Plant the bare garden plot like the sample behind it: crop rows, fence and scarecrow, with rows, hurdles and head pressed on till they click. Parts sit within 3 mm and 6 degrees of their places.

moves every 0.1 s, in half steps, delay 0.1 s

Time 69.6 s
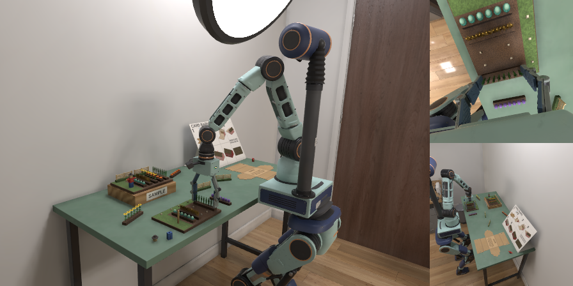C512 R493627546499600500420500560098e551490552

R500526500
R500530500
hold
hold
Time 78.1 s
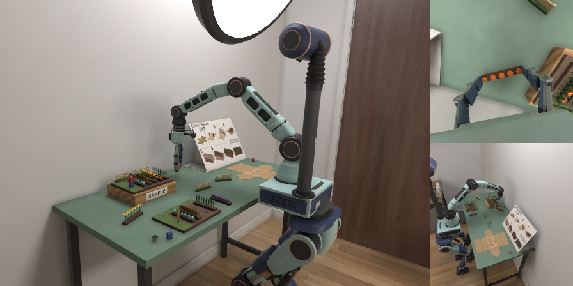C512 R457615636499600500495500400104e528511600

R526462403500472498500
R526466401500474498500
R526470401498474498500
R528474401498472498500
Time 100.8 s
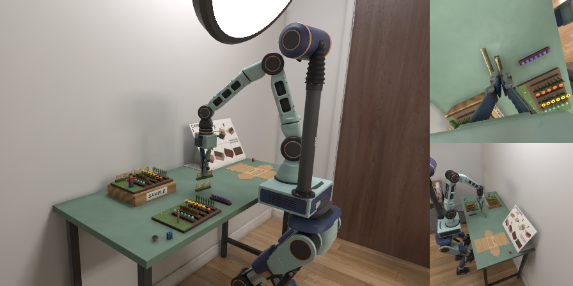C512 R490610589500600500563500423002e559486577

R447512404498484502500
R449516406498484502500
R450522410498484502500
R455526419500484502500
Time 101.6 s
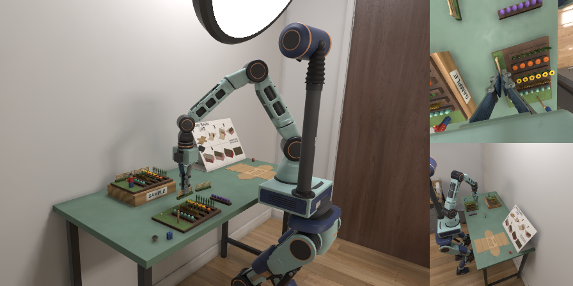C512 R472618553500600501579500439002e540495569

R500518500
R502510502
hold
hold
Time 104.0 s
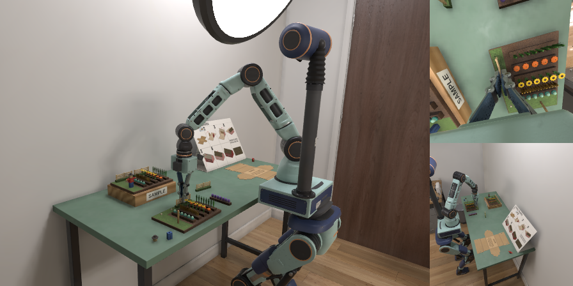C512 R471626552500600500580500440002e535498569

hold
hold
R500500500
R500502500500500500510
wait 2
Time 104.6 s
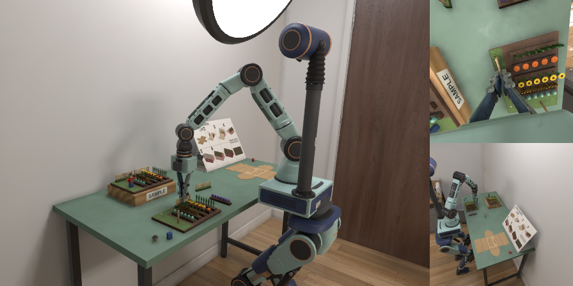C512 R471626552500600500580500440006e535498569

R500502500
hold
hold
hold
R500480500e511492493
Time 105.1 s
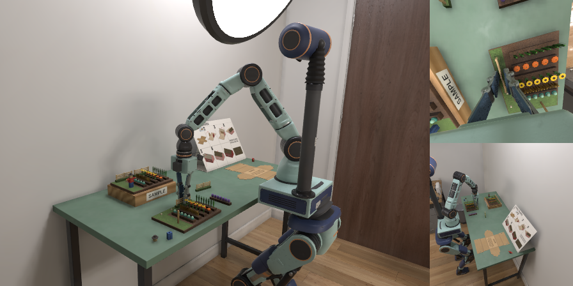C512 R471627552500600500580500440016e535498569

R502460500
R503458505500502500500
R506468513500504498510
R513470534500504498500
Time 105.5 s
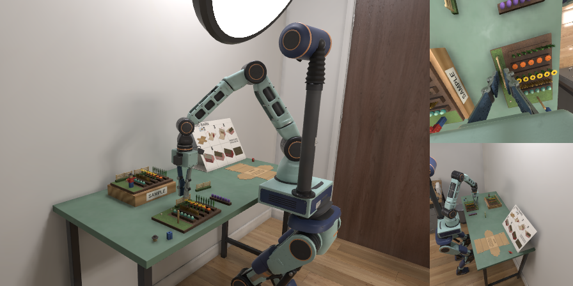C512 R471619553500600500579500439016e539495569

R522466556500506500500
R532468575500510500500
R536474586500510500500
R537484594500510500500
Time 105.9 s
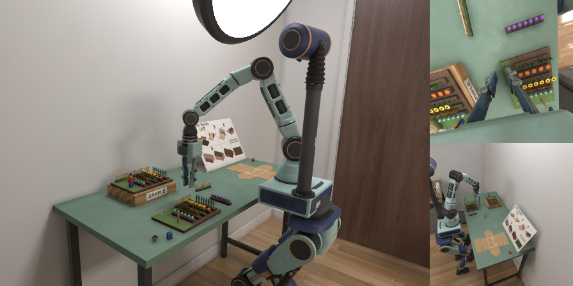C512 R476612566500600500576500434026e546491572

R537492598500512498500
R535500596500510498500
R535506594500510498500
R534508590500510500500
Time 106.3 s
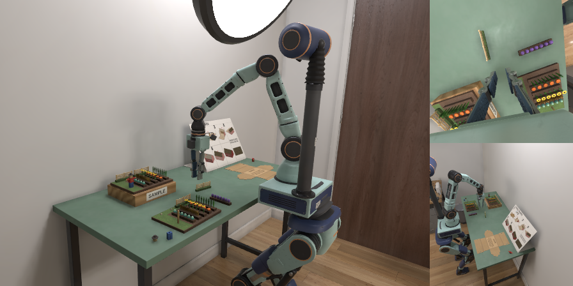C512 R484611587500600500570500429026e554488578

R527512577500508500500
R522514560502506498500
R516518541
R507520521502502500500
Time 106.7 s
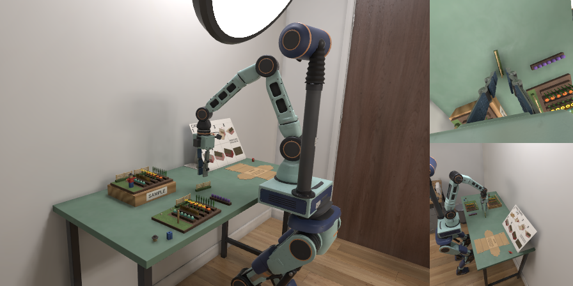C512 R490614603500600499566499425026e555488582

R501522506
R500518500
R500510500
hold
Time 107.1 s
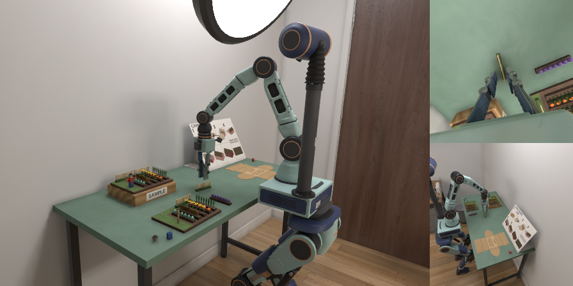C512 R490618604500600500566500425026e553489584

hold
hold
R502516500
R504532501
R502538502
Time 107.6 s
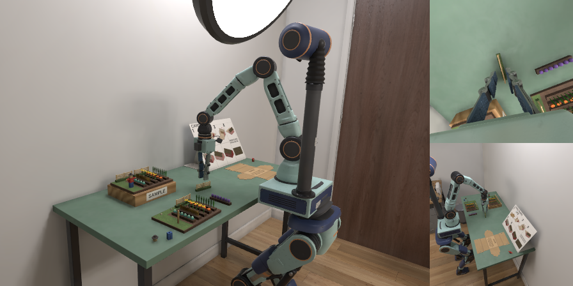C512 R491619604500600500566500425026e552490585

R500536502
R500530500
R500522498
R500512500
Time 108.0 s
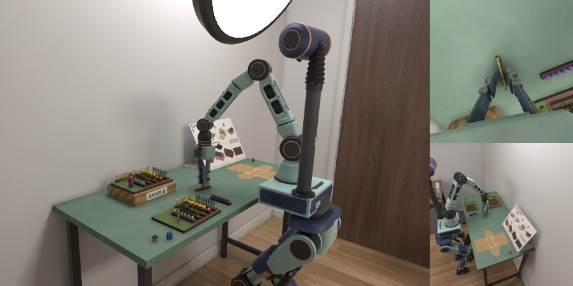C512 R491627605500600500566500424026e548492587

R500508500
hold
hold
hold
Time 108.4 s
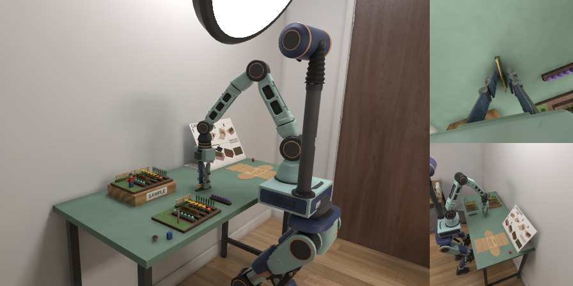C512 R491629605500600500566500424026e547493587

R500500500500500500474
hold
hold
hold
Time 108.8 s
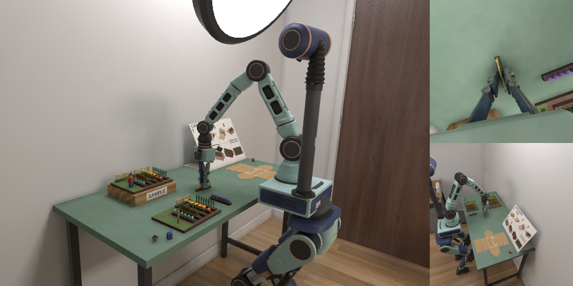C512 R491629605500600500566500424010e547493587

hold
hold
hold
hold
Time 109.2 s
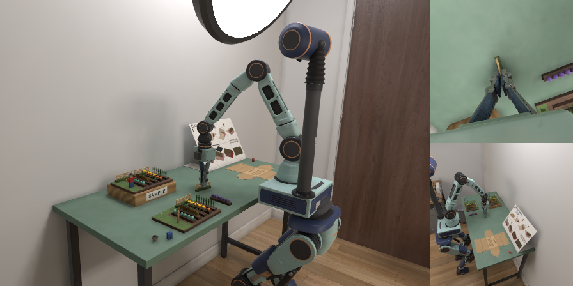C512 R491629605500600500566500424002e547493587

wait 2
R499486496
R494472487
R484462467500496500500
R473456448500494500500
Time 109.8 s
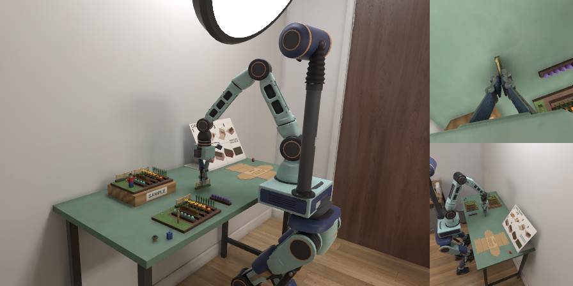C512 R490625602500600500566500425002e548492586

R465452430500494500500
R459450417500494500500
R458458413498494498500
R454464411498492500500
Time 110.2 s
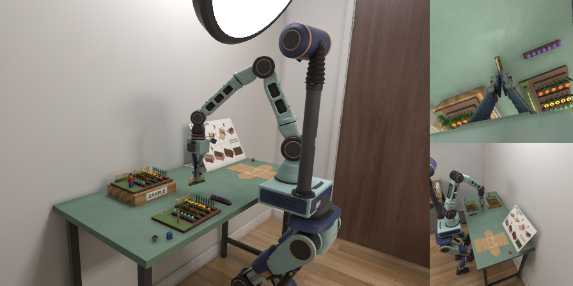C512 R482614586500600501569501428002e551489579

R451474406498492500500
R451482404500492500500
R449490404500492500500
R449494402500494502500e462520466
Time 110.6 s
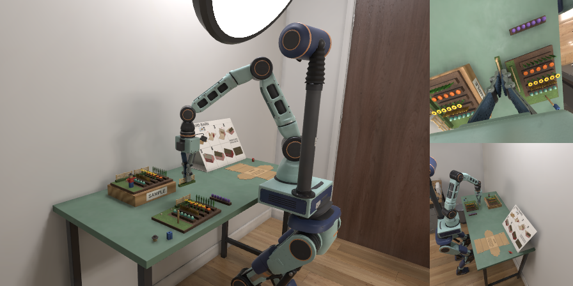C512 R472609566501600501574500432002e546491574

R451500402498494502500e459524464
R453506402498492502500
R454516409500492502500
R461526420500492502500
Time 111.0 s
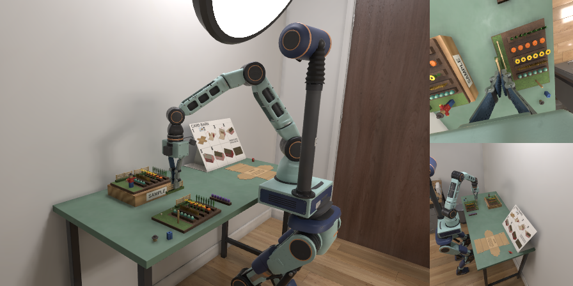C512 R461610544501600500577500436002e537497566

R470538439
R481546463498496502500
R490544482
R497534495
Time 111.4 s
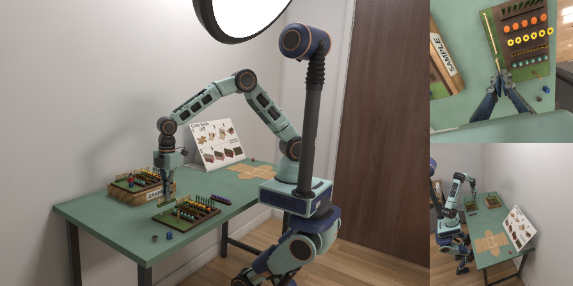C512 R456618532500600500580500439002e528504560

R502522500
R502510500
hold
hold
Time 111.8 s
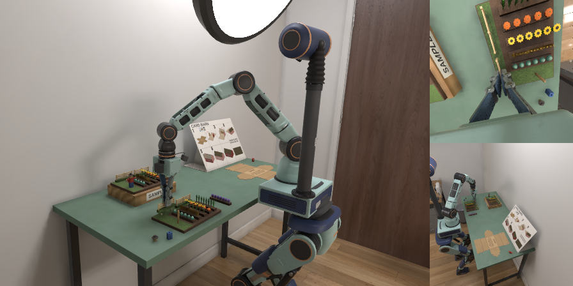C512 R456622532500600500580500440002e526506560

R500500500
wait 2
R500504500
R500508500
R500512500
R500514500
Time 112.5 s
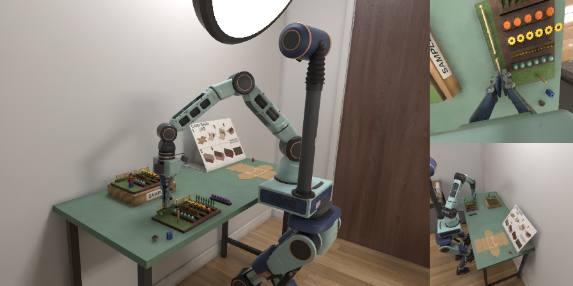C512 R456624532500600500580500440002e525506560

R500514500
R500514500
R500518500
R500524500
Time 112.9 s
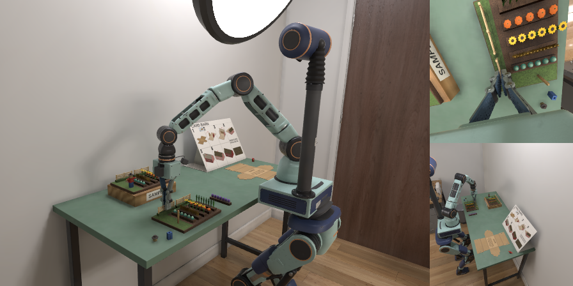C512 R456626532500600500580500440002e524507560

R500530500
R500534500
hold
hold
R500520500
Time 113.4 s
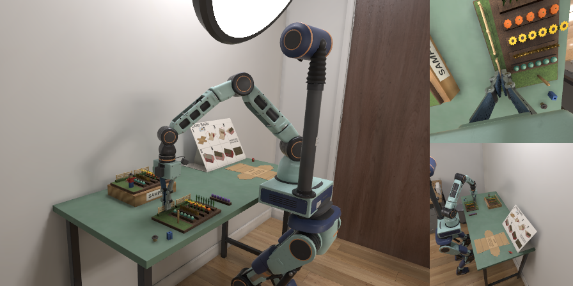C512 R456626532499600500580500440002e524508560

R500506500
R500502500
R500498500
hold
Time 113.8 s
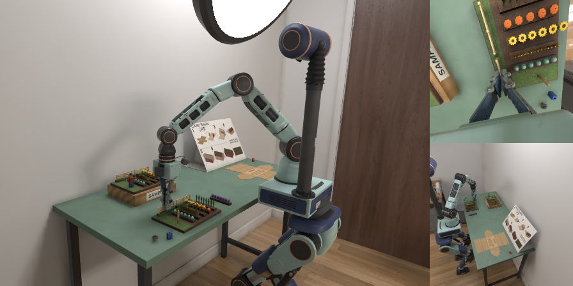C512 R456626532500600499580500440002e524507560

hold
R500500500
R500502500502500498510
hold
R500504500500500500500
R500502500
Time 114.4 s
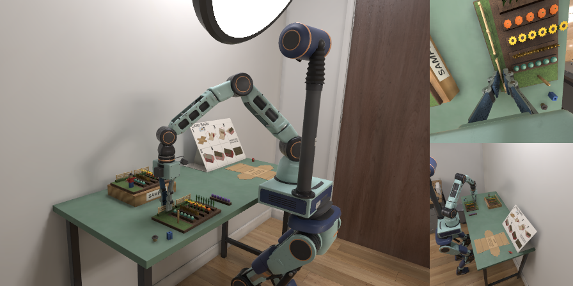C512 R456627532500600500580500440016e524508559

hold
hold
R500480500
R500460498
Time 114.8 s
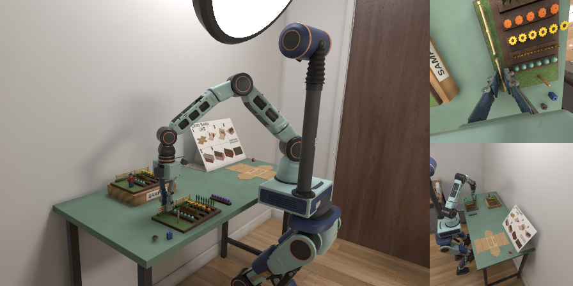C512 R456626532500600500580500440016e524508560

R501458494
R502466486500502500514
R507468463500506500500
R513468439500510500500
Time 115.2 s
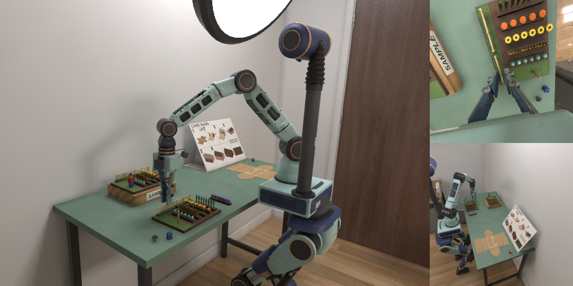C512 R456618530500600500579500439019e527505560

R516474419500512498500
R517478408500514500500
R518486400500514500500
R518496400500514500500
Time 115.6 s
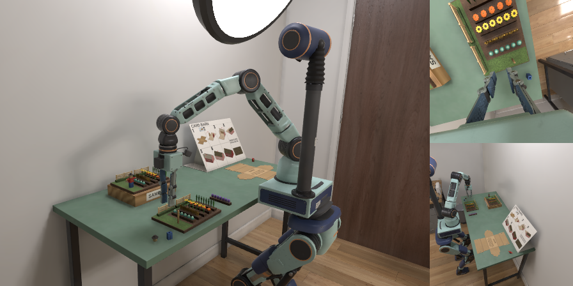C512 R460612511500600500573500431030e529504552

R517506408500512500500
R516508419500508500500
R511510439498506500500
R506514458498504500500
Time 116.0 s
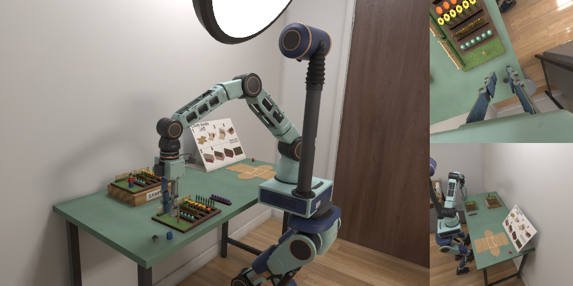C512 R464613492500600501567500426030e529508542

R503520478
R501522492
R500516500
R500508502500502500500
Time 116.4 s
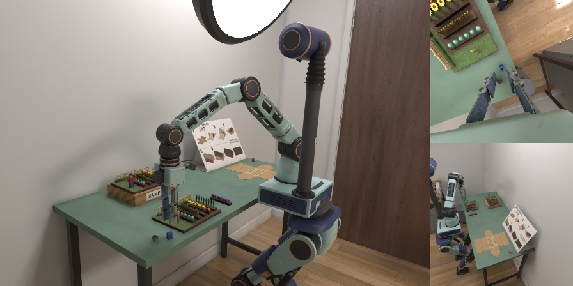C512 R465617488501600500566500425030e528511538

R500504500
R500502500
hold
hold
R500516498500508500500
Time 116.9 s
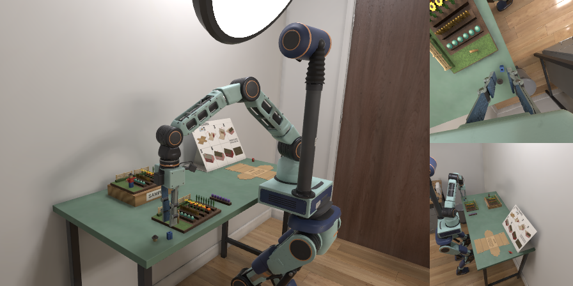C512 R465618488501600500565500424030e527511538

R502534498500514502500
R502542498500512502500
R502540498500506500500
R500534498
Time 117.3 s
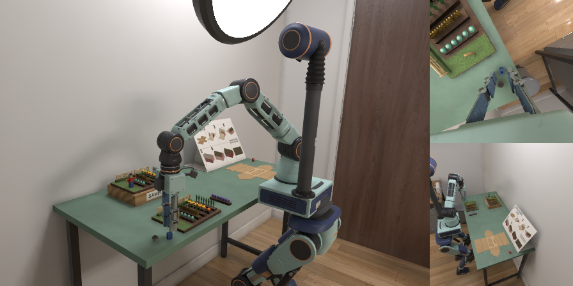C512 R465624488500600500560500420030e526513536

R500524500
R500514500
R500508500
hold
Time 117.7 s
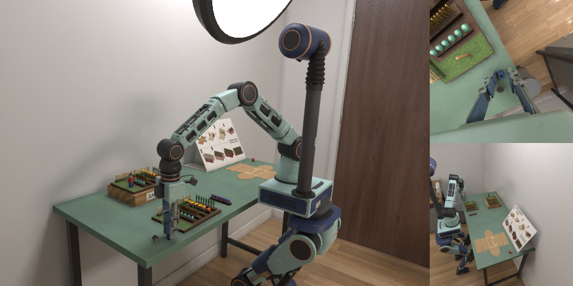C512 R465629488500600500559500419030e525515535

hold
R500500500500502500470
hold
hold
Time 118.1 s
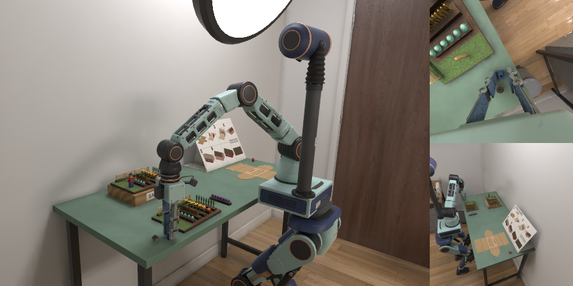C512 R465630487500600500558500419024e525516535

hold
hold
hold
hold
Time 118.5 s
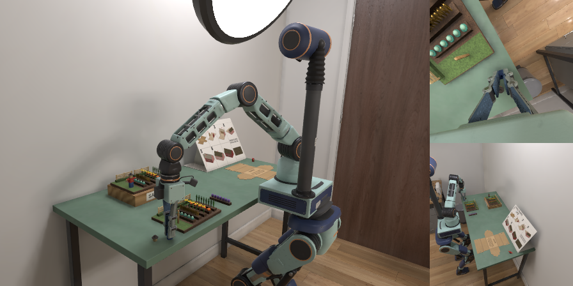C512 R465630487500600500558500419011e525516535

hold
R501484506500494500500
R502466512500488500500
R508450529498484500500
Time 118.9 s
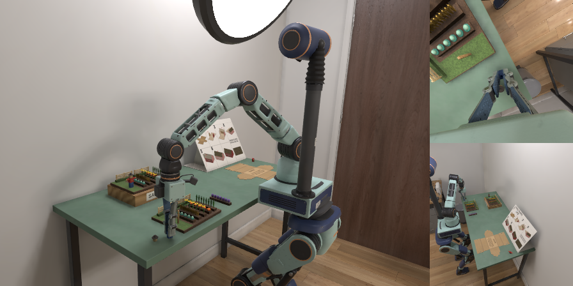C512 R465627488500600500561500421011e525515536

R512446546500482500500
R516442561500482500500
R515444565500482498500
R514454559500484498500
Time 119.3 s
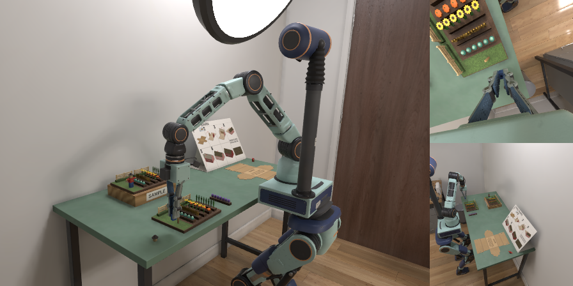C512 R468615499499600499571500430011e531505544

R511466550502488498500
R507480537502488498500
R505492525502488498500
R502508514500492500500
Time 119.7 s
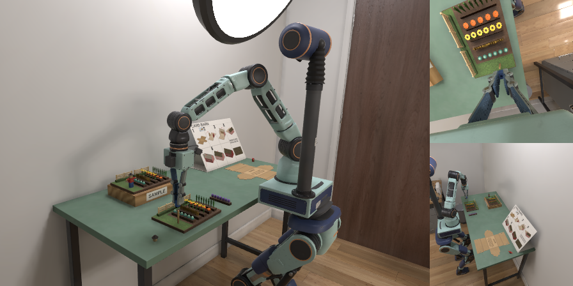C512 R470609509500600500578500437011e536499552

R501518504500496500500
R500518500
R498510500
R500504500
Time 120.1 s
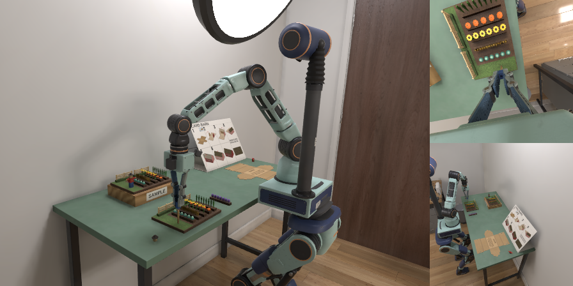C512 R470612510500600500580500439011e535500552

hold
hold
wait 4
R500502500
R500506500
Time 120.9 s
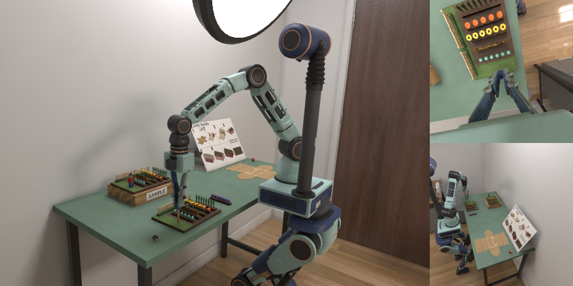C512 R470612510500600500580500439011e535500552

R500510500
R500512500
R500514500
R500512500
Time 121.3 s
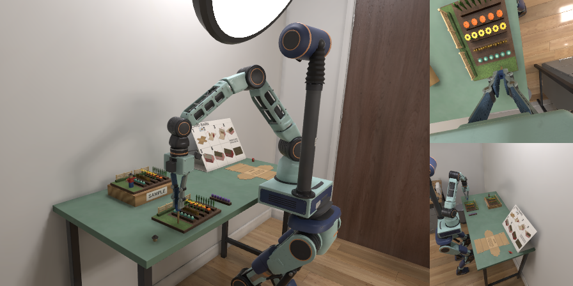C512 R470614510500600500580500439011e534500552

R500508500
hold
hold
hold
R500520500
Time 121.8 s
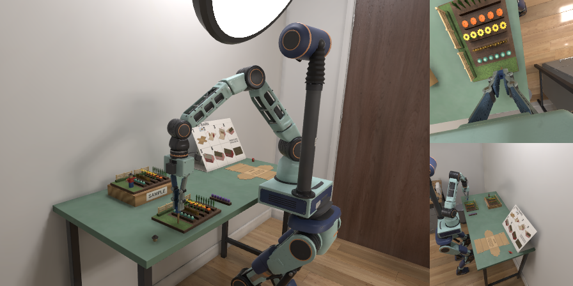C512 R470616510500600500580500439011e534501552

R500540500
R500546500
R500540500e488514488
R500530500e492510489
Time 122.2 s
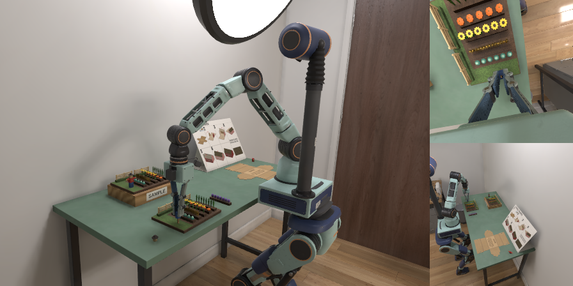C512 R470622510500600500579500439011e531503551

R500520500
hold
hold
R500504500500500500511
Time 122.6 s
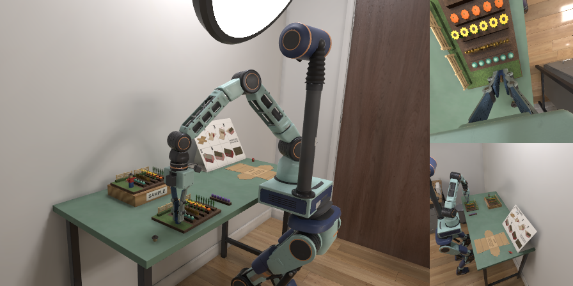C512 R470627510500600500580500439011e529505549

hold
R500502500
hold
hold
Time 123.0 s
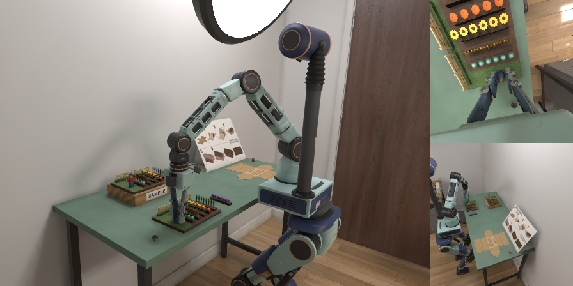C512 R470627510500600500580500439022e529505549

hold
R500474500
R502448502500504500500
R504428513500514500500
R508424527500524500500
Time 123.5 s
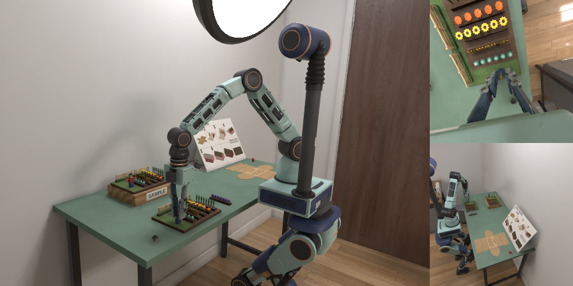C512 R470621510500600500579500438022e532503550

R515430551500530500500
R525444568500532498508
R528460585500532498500
R531476595500532500500
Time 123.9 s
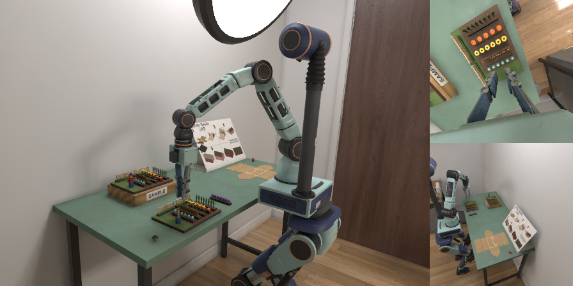C512 R473606521500600500564500423024e542494556

R532490602500530500500
R534498602500528498500
R534504600500526498500
R535506598500526498500
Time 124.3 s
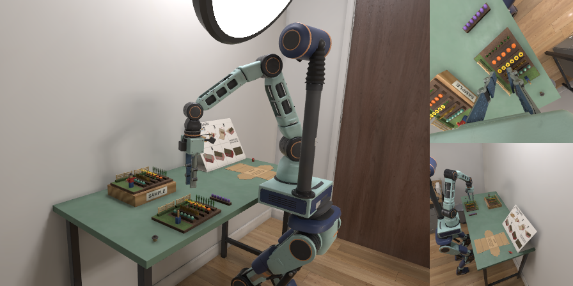C512 R480603542499600499545500411030e553488564

R534506600502526498500
R536508600502526498500
R538508598502526500500
R538506598500528500500
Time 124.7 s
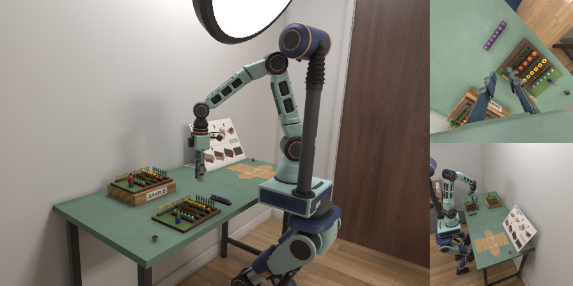C512 R487605564500600499526499403030e560485569

R539506596500528498500
R540508599502528498500
R540508599502528500500
R543506597502528500500
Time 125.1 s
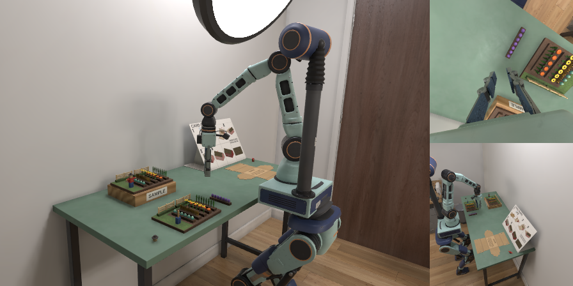C512 R496606586500600499505499400030e566484572

R542506599502528498500
R543506597500528498500
R543506595500528498500
R545506595502528500500
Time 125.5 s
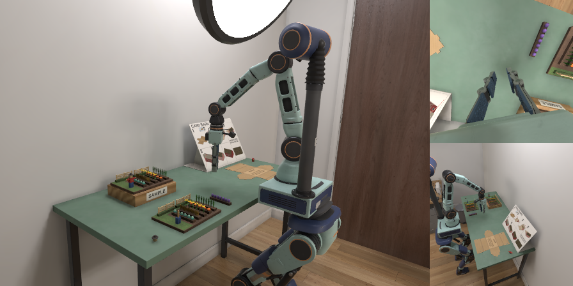C512 R505608608500600499483499401030e567484577

R545508597502530500500
R543506595502530498500
R543506595502528498500
R547506596502528500500
